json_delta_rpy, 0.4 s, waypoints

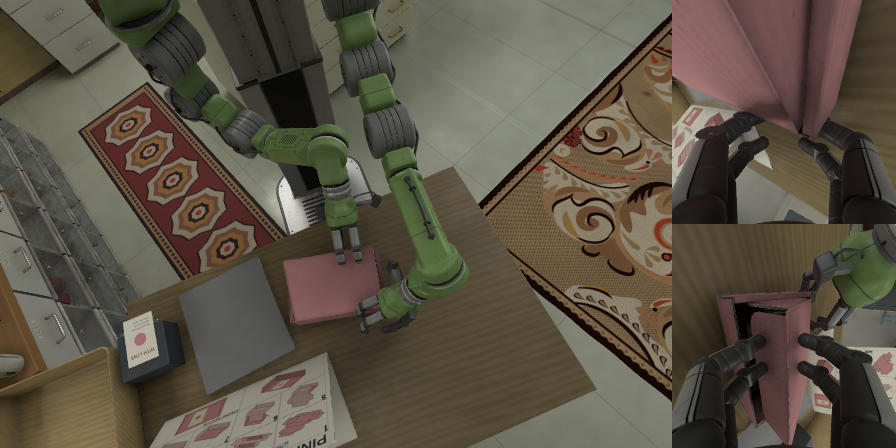R 551 19 1003, 66 -12 -75, 73 -13 67, 35, tips 18 -27 145, 18 24 145, -18 23 145, -18 -28 145. L 703 21 932, 12 -58 -80, 20 81 -56, 35, tips 19 26 147, 18 -26 146, -18 -26 147, -18 26 147. Base. Camera 794 14 1771, -39 0 -92, 30 94 -13

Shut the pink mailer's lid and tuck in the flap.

{"right": {"position": {"x": -10.2, "y": 1.5, "z": -19.2}, "rotation": {"roll": -0.3, "pitch": -1.1, "yaw": 0.0}, "grip": 0.12, "thumb": {"thumb_x": 0.0, "thumb_y": 4.7, "thumb_z": 0.0}, "index": {"index_x": 0.0, "index_y": -6.0, "index_z": 0.0}, "middle": {"middle_x": 0.0, "middle_y": -5.7, "middle_z": -0.9}, "ring": {"ring_x": 0.0, "ring_y": 7.0, "ring_z": -0.2}}, "left": {"position": {"x": -0.7, "y": -0.1, "z": -0.2}, "grip": 0.29, "thumb": {"thumb_x": -1.0, "thumb_y": -1.0, "thumb_z": 0.0}, "index": {"index_x": 0.0, "index_y": -1.7, "index_z": 0.9}, "middle": {"middle_x": 0.0, "middle_y": 0.2, "middle_z": -0.1}, "ring": {"ring_x": 0.0, "ring_y": 0.1, "ring_z": 0.0}}}
